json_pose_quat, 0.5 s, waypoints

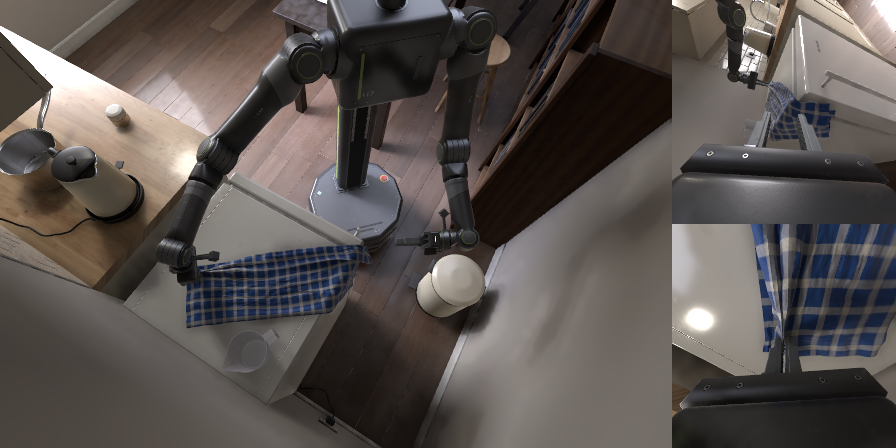R 442 -689 38, -4 -7 -100, 100 -2 -4, 3. L 508 -45 56, -26 -95 -16, -21 22 -95, 37. Camera 836 -354 1103, -38 11 -92, 25 97 1
{"right": {"position": [0.442, -0.689, 0.038], "rotation": [0.011, 0.714, 0.699, -0.042], "gripper": 0.003}, "left": {"position": [0.508, -0.045, 0.056], "rotation": [0.170, 0.001, -0.761, 0.626], "gripper": 0.037}}

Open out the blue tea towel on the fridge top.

{"right": {"position": [0.429, -0.688, 0.024], "rotation": [0.042, 0.705, 0.690, -0.159], "gripper": 0.000}, "left": {"position": [0.507, -0.045, 0.056]}}
